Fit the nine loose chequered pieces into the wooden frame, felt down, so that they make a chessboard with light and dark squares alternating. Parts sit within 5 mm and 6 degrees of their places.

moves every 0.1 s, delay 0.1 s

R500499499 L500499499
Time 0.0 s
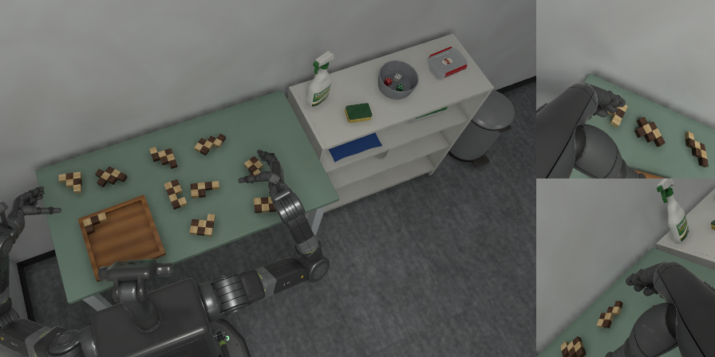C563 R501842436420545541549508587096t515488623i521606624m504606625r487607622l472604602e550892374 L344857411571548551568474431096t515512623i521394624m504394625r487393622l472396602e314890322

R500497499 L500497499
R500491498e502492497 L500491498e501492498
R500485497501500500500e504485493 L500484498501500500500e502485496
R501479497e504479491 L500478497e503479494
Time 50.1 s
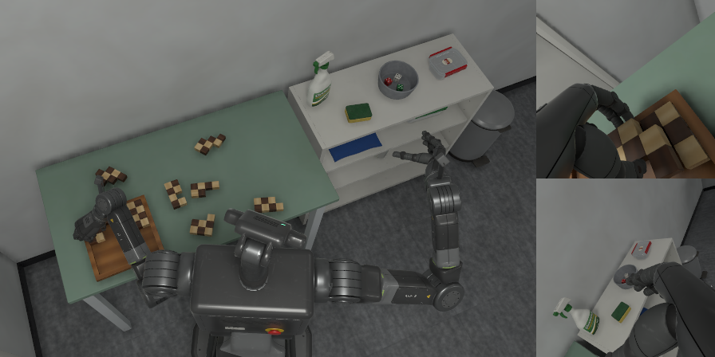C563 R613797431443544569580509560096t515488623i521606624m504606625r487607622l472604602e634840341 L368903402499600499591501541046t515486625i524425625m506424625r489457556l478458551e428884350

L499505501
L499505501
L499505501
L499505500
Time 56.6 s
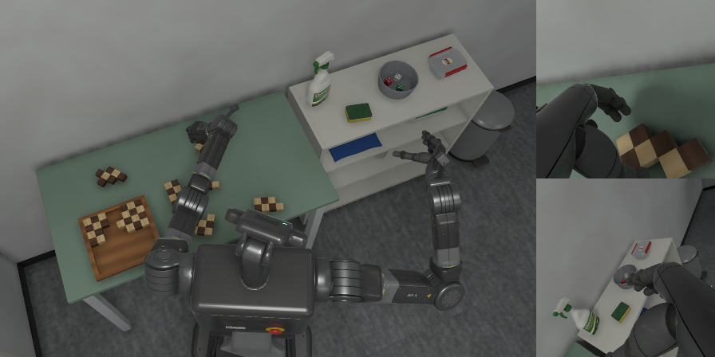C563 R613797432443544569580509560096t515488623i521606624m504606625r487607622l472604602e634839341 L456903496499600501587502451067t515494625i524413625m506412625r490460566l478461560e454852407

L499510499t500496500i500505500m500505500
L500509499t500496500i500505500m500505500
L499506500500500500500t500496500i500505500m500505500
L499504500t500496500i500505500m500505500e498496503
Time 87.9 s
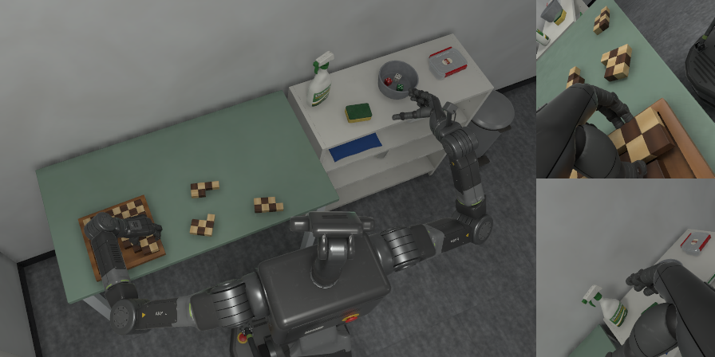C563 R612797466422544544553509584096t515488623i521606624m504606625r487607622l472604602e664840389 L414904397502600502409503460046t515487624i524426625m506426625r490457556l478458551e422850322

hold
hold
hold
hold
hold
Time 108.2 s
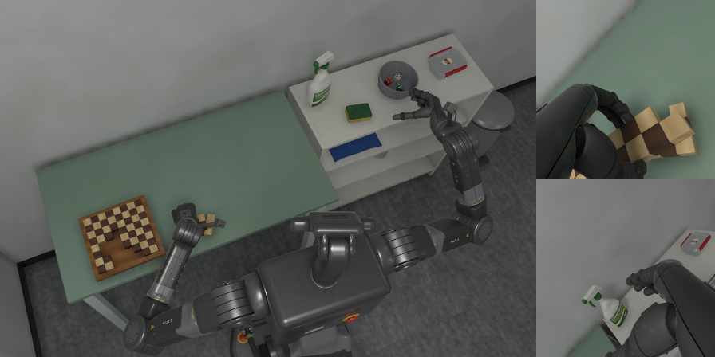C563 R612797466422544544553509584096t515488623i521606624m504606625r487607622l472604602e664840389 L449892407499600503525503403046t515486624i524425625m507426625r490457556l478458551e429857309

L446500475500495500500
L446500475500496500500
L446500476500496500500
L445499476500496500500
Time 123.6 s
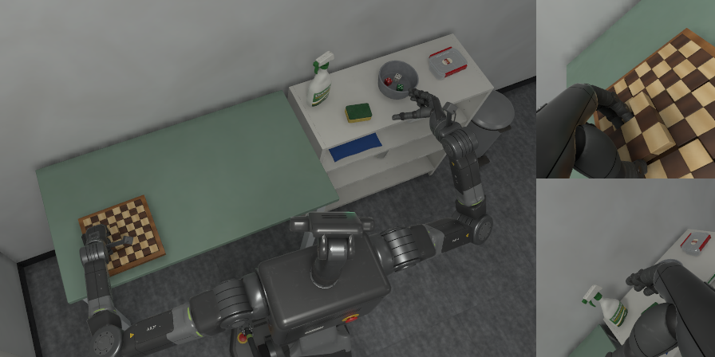C563 R612797466422544544553509584096t515488623i521606624m504606625r487607622l472604602e664840389 L381901392501600503541502409046t516486625i524425625m506425625r490457556l478458551e417832299

hold
hold
L500500501499500501500
L500500502498500502500
L501500502497501503500
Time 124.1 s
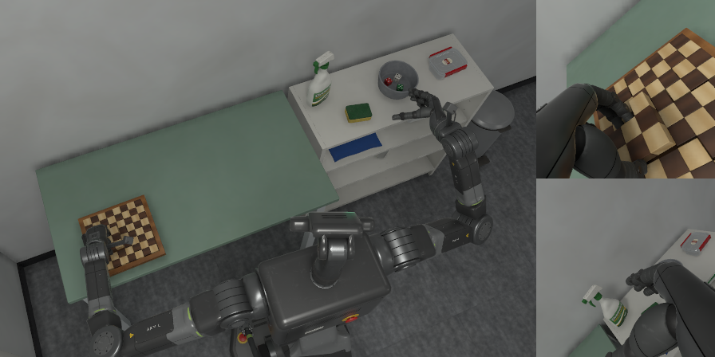C563 R612797466422544544553509584096t515488623i521606624m504606625r487607622l472604602e664840389 L381901392501600502541502409046t516486625i524425625m506425625r490457556l478458551e417832299

L501499502497501504500
L500500501498501504500
L500503500
L500505500
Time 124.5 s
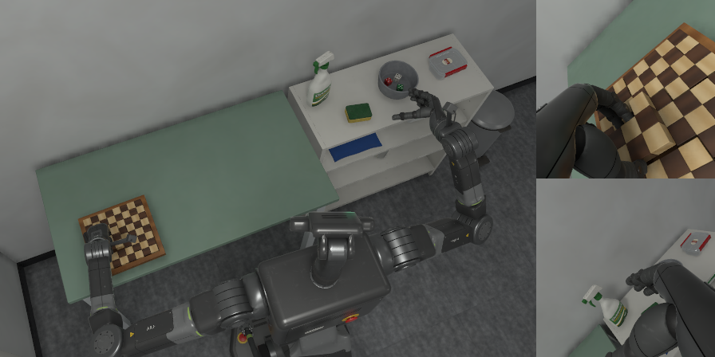C563 R612797466422544544553509584096t515488623i521606624m504606625r487607622l472604602e664840389 L381901393495600499540501408046t516486625i524425625m506425625r490457556l478458551e417832300

L500505500t500481497
L500504501
L500504501
L500503500
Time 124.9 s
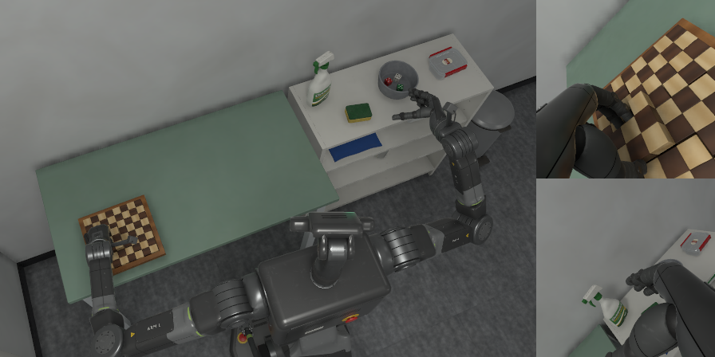C563 R612797466422544544553509584096t515488623i521606624m504606625r487607622l472604602e664840389 L381903392495600499540501408046t515486625i524425625m506425625r490457556l478458551e417834300

L500503500
L500503500499501500500
L500499500500500500500
hold
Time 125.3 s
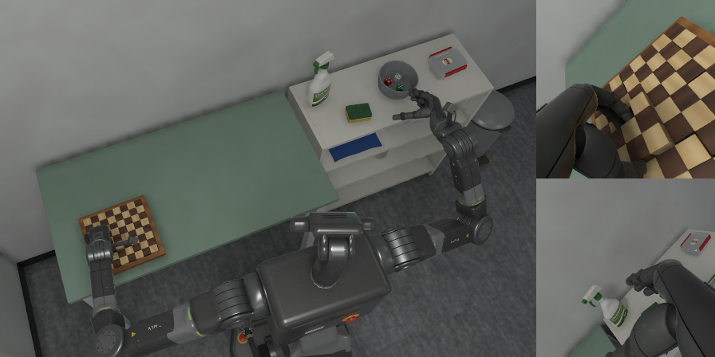C563 R612797465422544544553509584096t515488623i521606624m504606625r487607622l472604602e664840389 L381904393495600498539501408046t515486625i524425625m506425625r490457556l478458551e418834300

L499500501500500500500
L500500501
hold
hold
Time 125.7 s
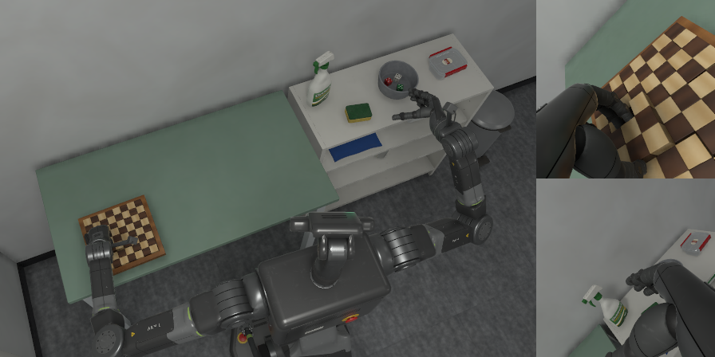C563 R612797466422544544553509584096t515488623i521606624m504606625r487607622l472604602e664840389 L381904392495600499539501408046t515486624i524425625m506425625r490457556l478458551e417834300

L500499501t500485498i499507499m500507498
Lt500494500i500503500m500503500
L500498501t500501500i500499500m500499500
Lt500501500i500499500m500499500
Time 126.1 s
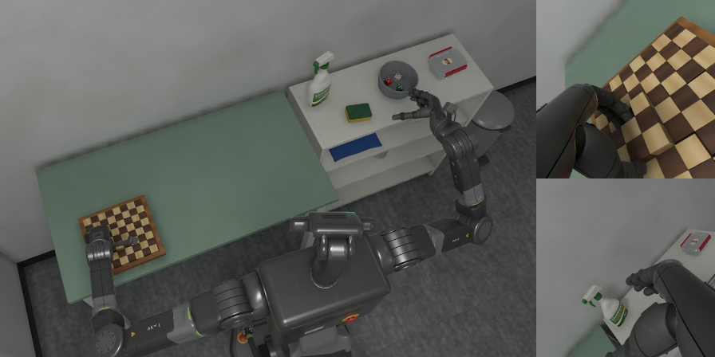C563 R612797466422544544553509584096t515488623i521606624m504606625r487607622l472604602e664840389 L381904392495600499539501408047t515487625i524425625m506425626r490457556l478458551e417834300

L500498500t500501500i500498500m500498500
Lt500502500i500498500m500498500
Lt500504500i500494500m500494500r500500501l500500501
Lt500502500i500494500m500494500r500501502l500501504
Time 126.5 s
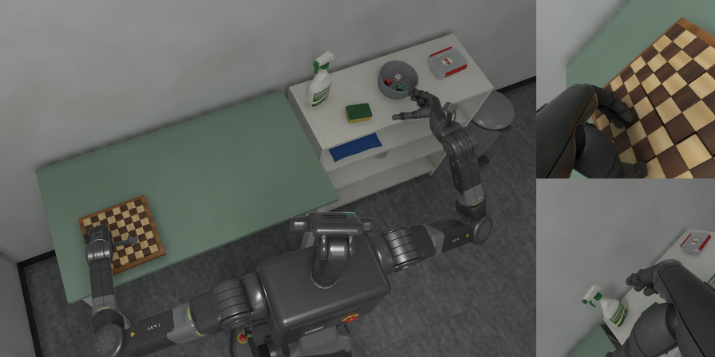C563 R612797466422544544553509584096t515488623i521606624m504606625r487607622l472604602e664840389 L381903392495600499539501408054t515490625i524421625m506421626r490457556l478458551e417834300

Lt500498500i500497500m500497500r500502506l500501503
L500494501t500503500i500494500m500494500r500501504l501502505
L500486501t500508500i500490500m500490500l500500503
L504477503500498498500t500514500i500485500m500485500r500500502l500500503
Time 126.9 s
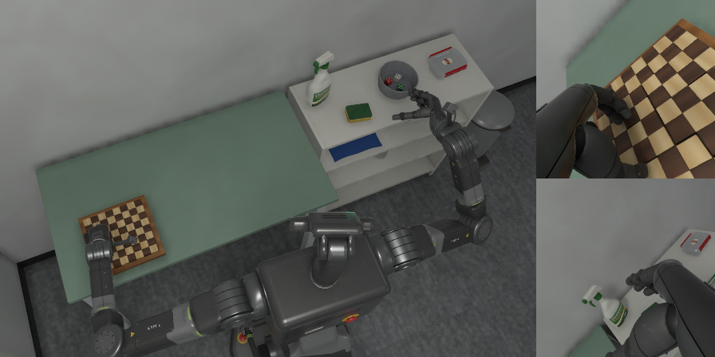C563 R612797466422544544553509584096t515488623i521606624m504606625r487607622l472604602e664840389 L381902393495600499539501408061t515491625i524415625m506415626r490459561l478460556e417833300

L509470506500495495500t500517499i500485500m500483499l500500502
L517462512502490492500t500514498i499489499m500485499r500500502
L524456517504486488500i500493499r500500502
L531453521505483485500i500496499m500496500l501500501
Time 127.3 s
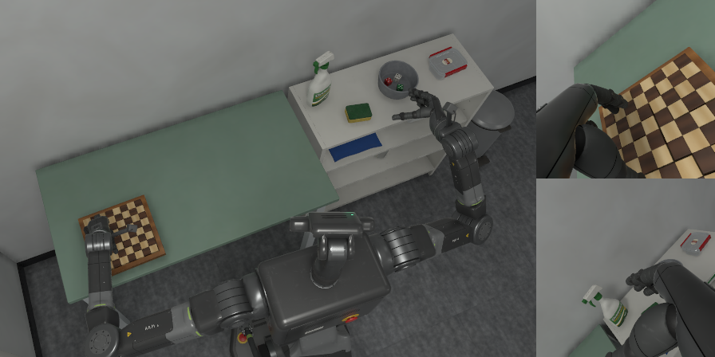C563 R612797466422544544553509584096t515488623i521606624m504606625r487607622l472604602e664840389 L387888396504600500549499413096t515510624i524398625m506395625r490459563l478460558e415827299

L535453524507480484500r500500502
L537468525508479484500i500499500
L539486524510478483500r500501501l500501501
L539499524511478484500r500501501
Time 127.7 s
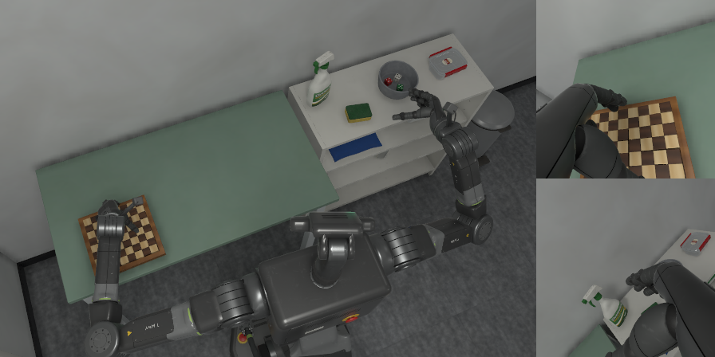C563 R612797466422544544553509584096t515488623i521606624m504606625r487607622l472604602e664840389 L403872406525596515571493430096t515512623i524394624m507393625r490459565l479460559e415827302

L539501524513479485500
L540502524514479487500
L541502524515478488500
L542501524516478489500
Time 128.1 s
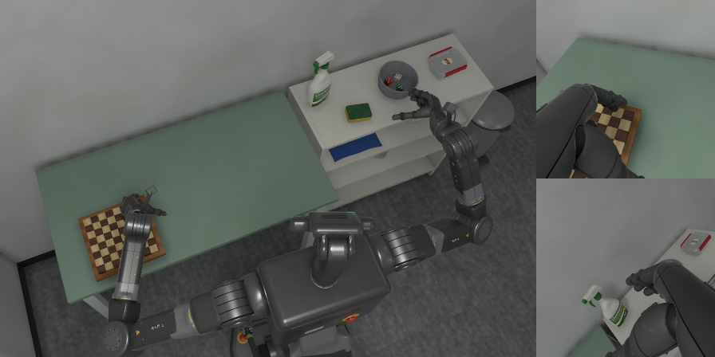C563 R612797466422544544553509584096t515488623i521606624m504606625r487607622l472604602e664840389 L420872416535584541587487453096t515512623i524395625m507393625r490460566l478461560e420842306

L542502524516478490500
L539502522516480492500
L534501520515482494500
L527500515512486495500e534530517
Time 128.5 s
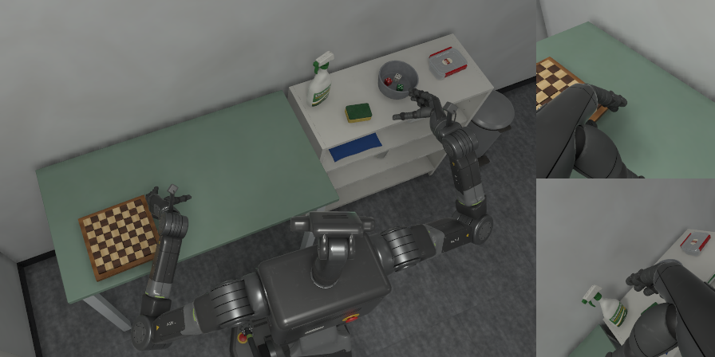C563 R612797466422544544553509584096t515488623i521606624m504606625r487607622l472604602e664839389 L437872426529567569596482478096t515512623i524395625m507393625r490460566l478461560e434863314

L520500511509490497500e526520513
L510500507505494499500e515511507
L503501503
hold
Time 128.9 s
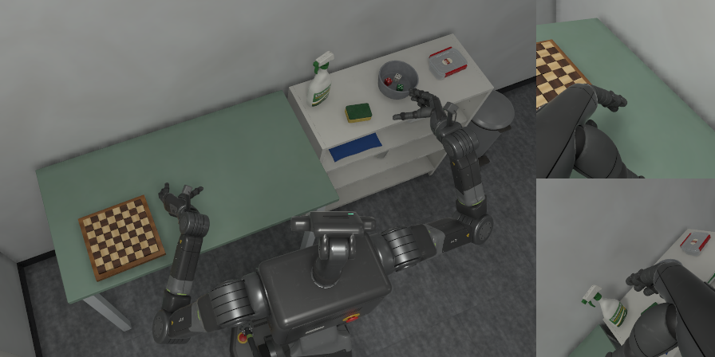C563 R612797466422544544553509584096t515488623i521606624m504606625r487607622l472604602e664840389 L445872431521558579597480489096t515512623i524395625m507393625r490460566l478461560e445873319

hold
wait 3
L498501500
hold
hold
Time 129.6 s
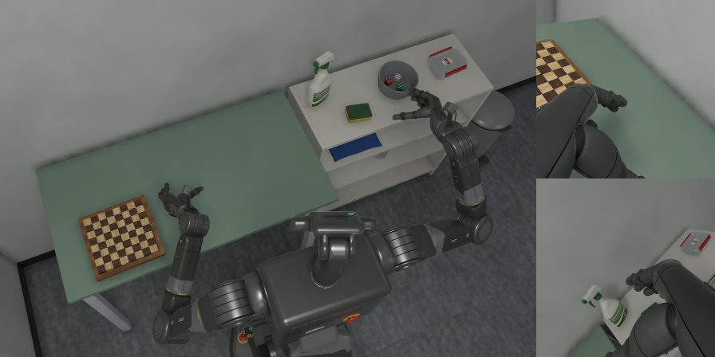C563 R612797466422544544553509584096t515488623i521606624m504606625r487607622l472604602e664840389 L444873431521558579597480488096t515512623i524395625m507393625r490460566l478461560e446873319

hold
hold
hold
hold
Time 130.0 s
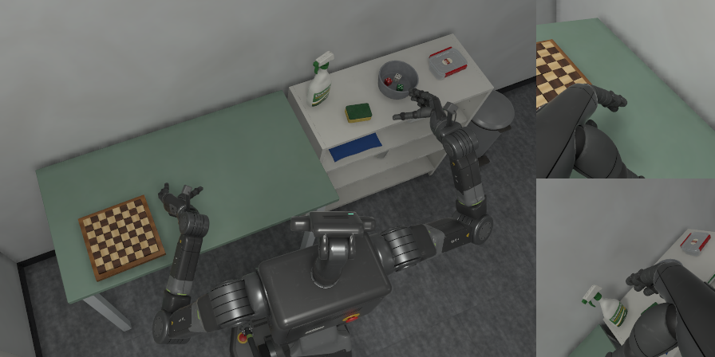C563 R612797466422544544553509584096t515488623i521606624m504606625r487607622l472604602e664840389 L444873431521558579597480488096t515512623i524395625m507393625r490460566l478461560e446873319

hold
hold
hold
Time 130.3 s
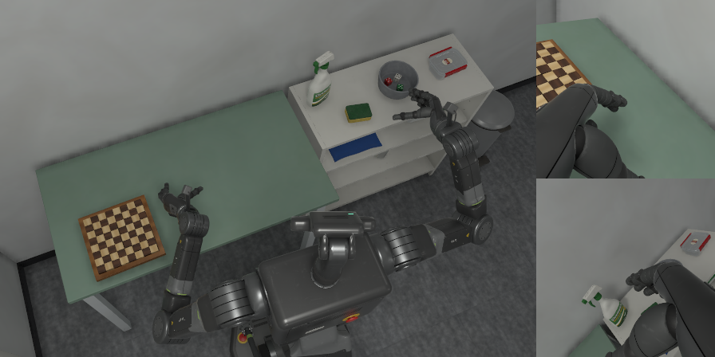C563 R612797466422544544553509584096t515488623i521606624m504606625r487607622l472604602e664840389 L444873431521558579597480488096t515512623i524395625m507393625r490460566l478461560e446873319

hold
hold
hold
hold
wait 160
done
